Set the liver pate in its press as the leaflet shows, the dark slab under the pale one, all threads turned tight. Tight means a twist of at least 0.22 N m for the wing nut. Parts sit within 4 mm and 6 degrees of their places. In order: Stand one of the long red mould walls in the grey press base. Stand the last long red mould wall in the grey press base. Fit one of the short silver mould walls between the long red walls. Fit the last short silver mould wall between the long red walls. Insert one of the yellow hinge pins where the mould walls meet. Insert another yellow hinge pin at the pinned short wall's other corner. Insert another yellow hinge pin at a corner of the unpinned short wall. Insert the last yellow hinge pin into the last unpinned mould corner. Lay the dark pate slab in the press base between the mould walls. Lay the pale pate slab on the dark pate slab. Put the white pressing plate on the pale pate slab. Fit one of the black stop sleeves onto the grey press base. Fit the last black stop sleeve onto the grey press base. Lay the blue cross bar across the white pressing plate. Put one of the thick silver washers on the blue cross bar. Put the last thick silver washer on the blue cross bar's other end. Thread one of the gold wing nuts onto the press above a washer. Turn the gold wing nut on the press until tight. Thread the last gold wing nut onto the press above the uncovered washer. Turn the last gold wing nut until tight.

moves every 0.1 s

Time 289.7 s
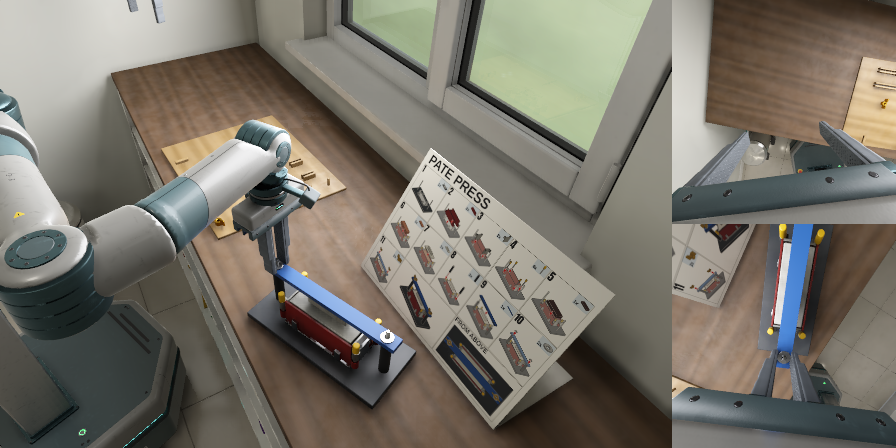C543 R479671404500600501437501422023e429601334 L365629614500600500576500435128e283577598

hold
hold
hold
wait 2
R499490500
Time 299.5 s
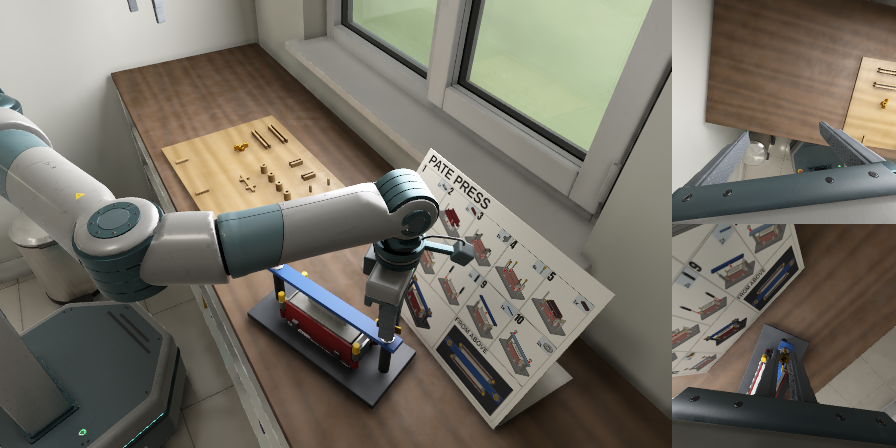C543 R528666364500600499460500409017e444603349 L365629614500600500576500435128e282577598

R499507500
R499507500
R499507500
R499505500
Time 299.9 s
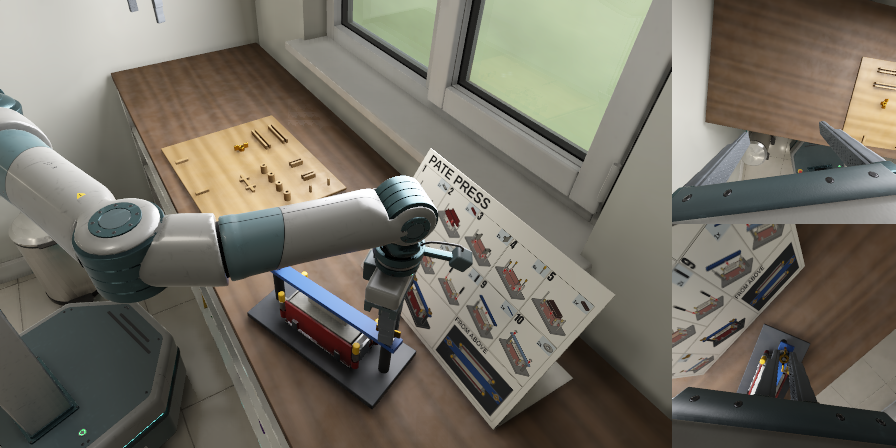C543 R528669364500600500460500409017e444603349 L365629614500600500576500435128e283577598

hold
R499498500
hold
hold
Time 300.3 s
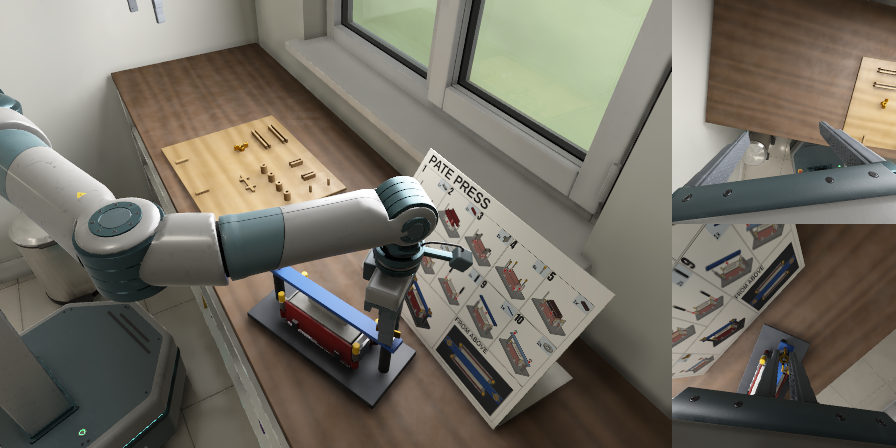C543 R528669364500600499460500409017e444603349 L365629614500600500576500435128e283577598

hold
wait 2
R499500501501505500500
R499501501501514500500
R499501501501533500500
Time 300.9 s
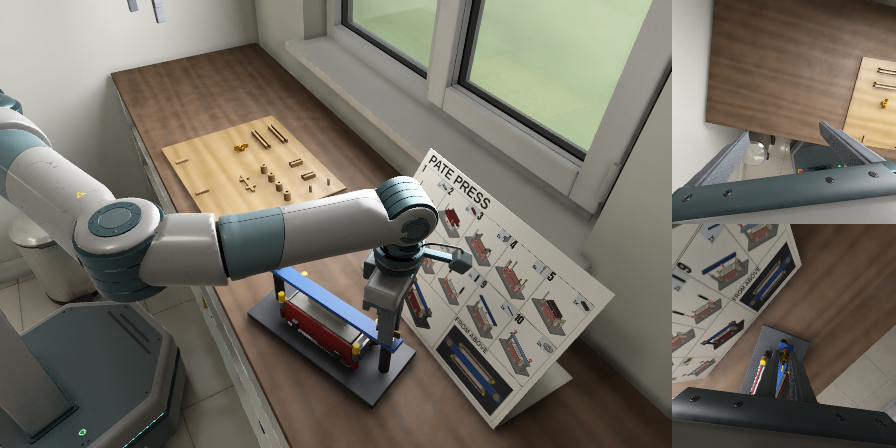C543 R528669364500600500453500412017e444603349 L365629614500600500576500435128e283577598

R499501501500551500500
R499501501500565500500
R499501501500572500500
R499501501501575499500
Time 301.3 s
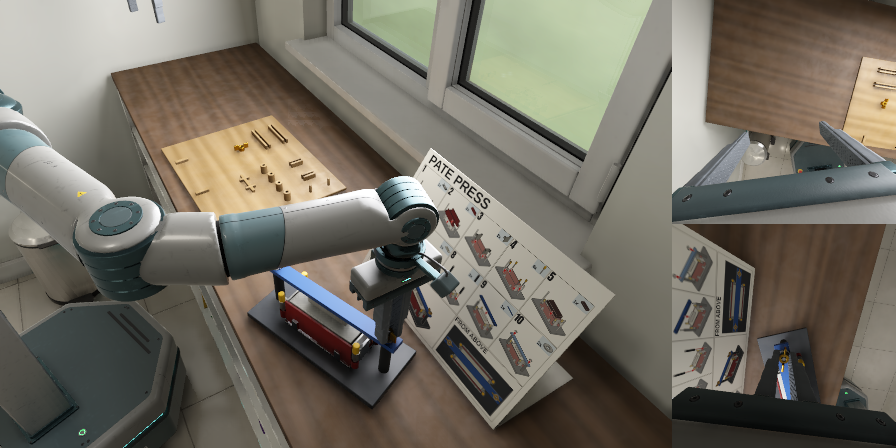C543 R528669364500600499409500459017e444603349 L365629614500600500576500435128e283577598

R499501501500576499500
R499501501500577499500
R499501501500577500500
R499501501500577500500
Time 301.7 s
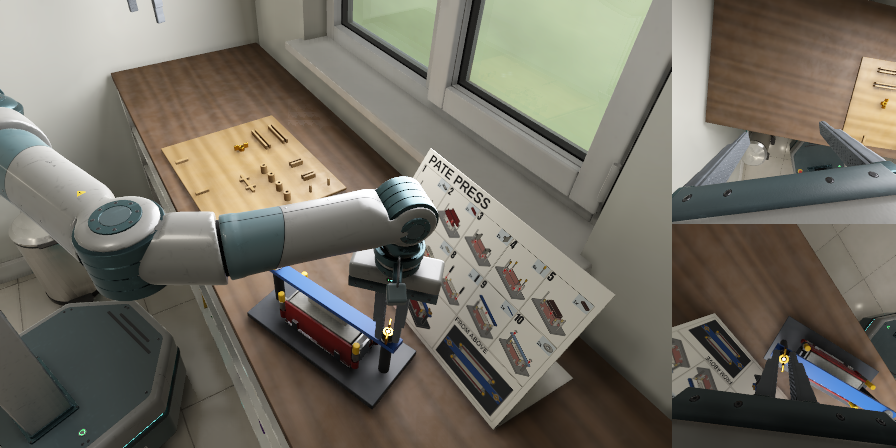C543 R528669364500600500407500537017e444603349 L365629614500600500576500435128e283577598

R500501501500577499500
R500501501500577499500
R500501501500577499500
R500501501500577499500
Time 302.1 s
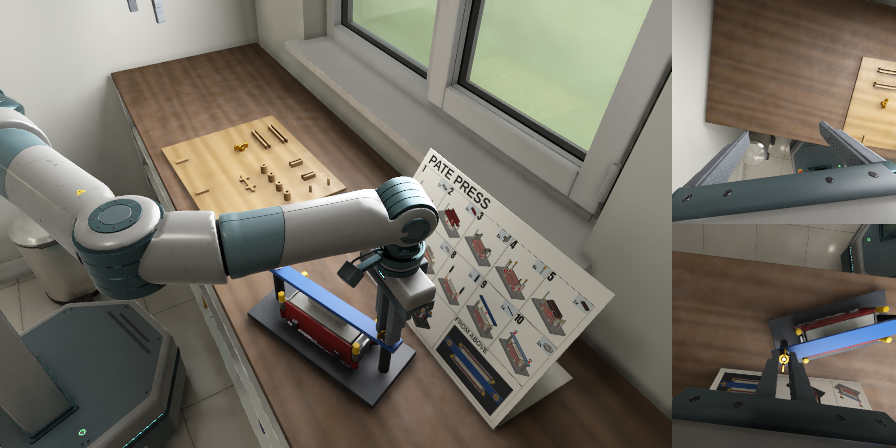C543 R528669364500600500463500593017e444603349 L365629614500600500576500435128e283577598

R500500501500577499500e502503501
R500500501500576499500
R500500501500576499500
R500500501500576499500
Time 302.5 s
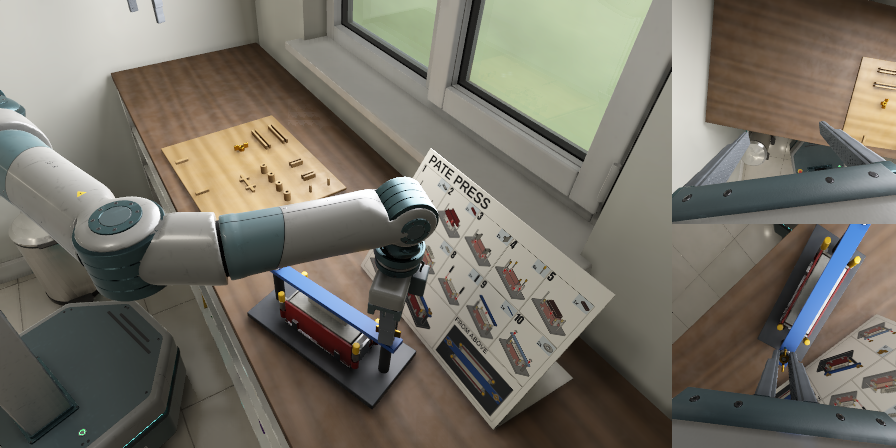C543 R528669364500600500532500595017e444603349 L365629614500600500576500435128e283578598

R500500501500577499500
R500500501500577500500
R500500501500577500500
R500500501500577500500
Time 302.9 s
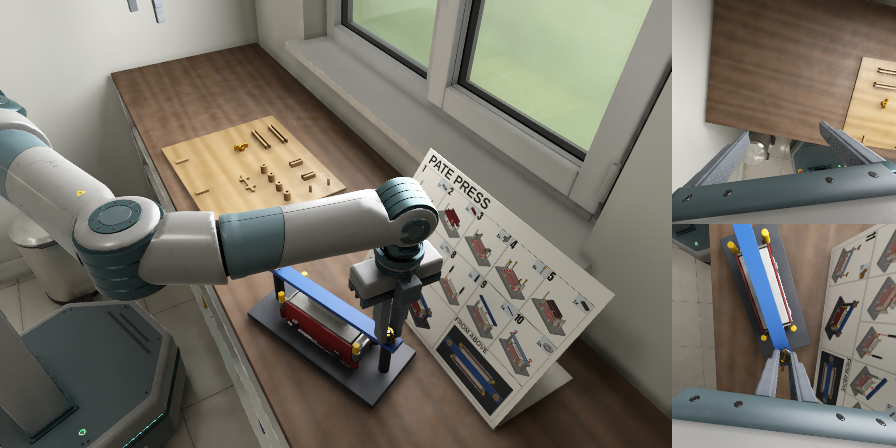C543 R528669364500600500594500533017e444603349 L365629614500600500576500435128e283578598

R500500500500577500500
R499500500500577500500
R499500500500577500500
R499500500500577500500e502504502 Le502501501
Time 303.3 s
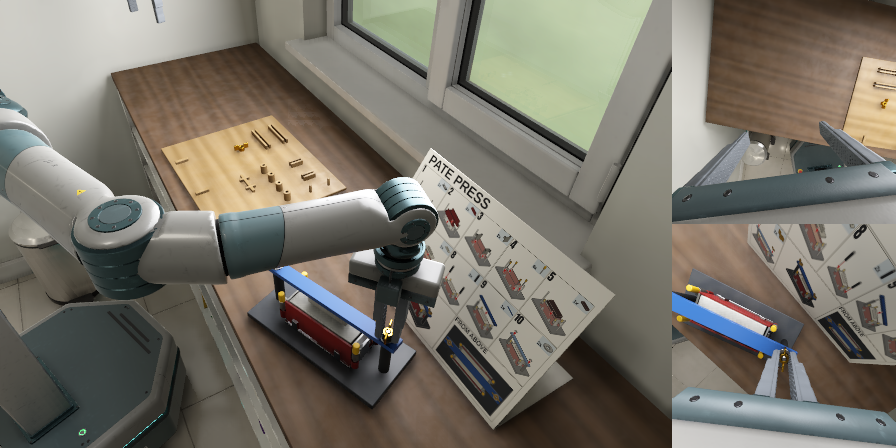C543 R528669364500600500589500455017e444602349 L365629614500600500576500435128e283578598

R499500501500573500500
R499500501500556500500
hold
hold
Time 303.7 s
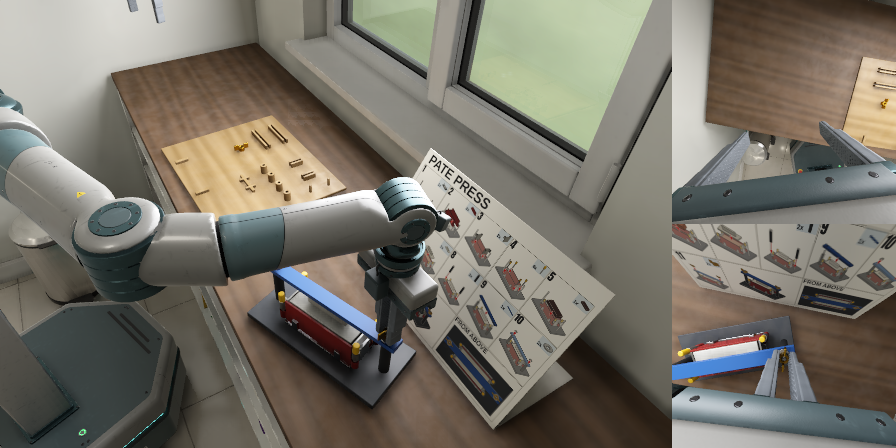C543 R528669364500600500552500415017e444603349 L365629614500600500576500435128e283578598

hold
hold
hold
R499499500
hold
hold
hold
R499499500500500500500
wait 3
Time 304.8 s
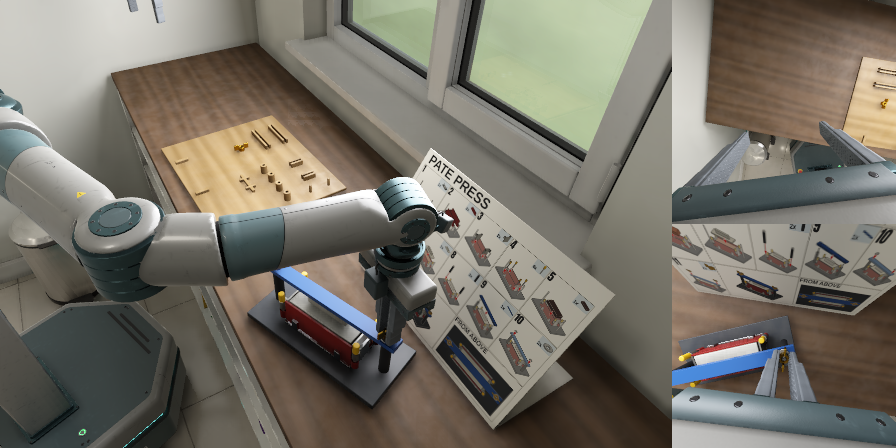C543 R528669364500600500550500413017e444603349 L365629614500600500576500435128e283578598

R499499500500498500536
R499499500500491500500
R499500501500481500500
R498499500500463500500
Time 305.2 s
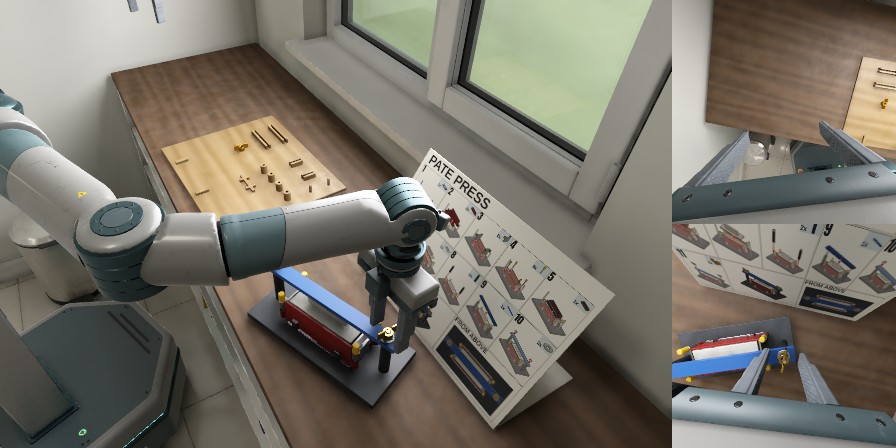C543 R529669364500600500556500417053e444603349 L365629614500600500576500435128e283578598

R498499500500446500500
R498498499500433500500
R499499500500427500500
R499499500500425500500
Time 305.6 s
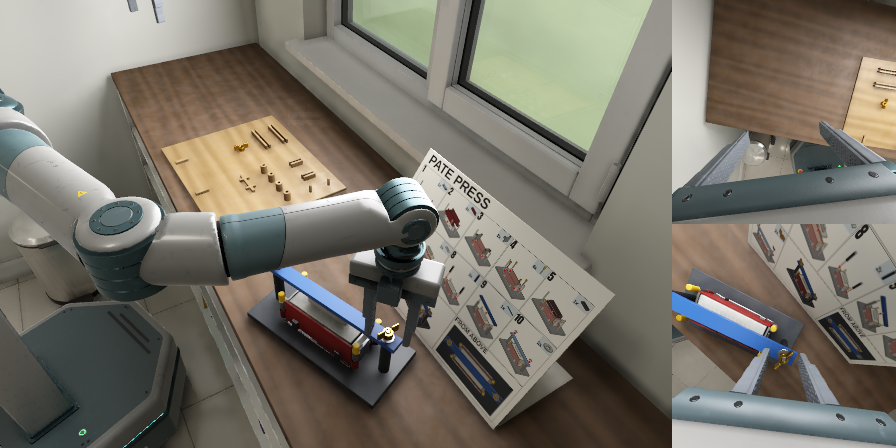C543 R528669364500600500594500465053e444603349 L365629614500600500576500435128e283578598

R499499500500424500500
R498498500500424500500
R498498500500424500500
R498498500500424500500
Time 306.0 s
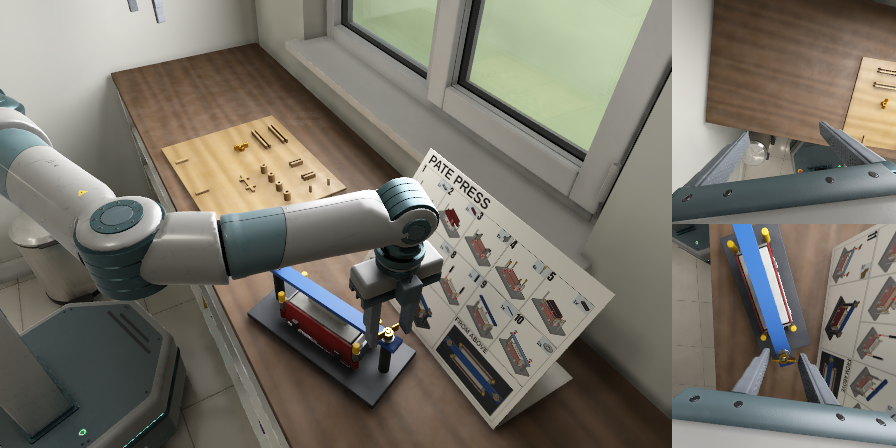C543 R528669364500600500585500552053e444603349 L365629614500600500576500435128e283578598

R499498500500424500500
R499499500500424500500
R499499500500424500500
R499499500501424500500
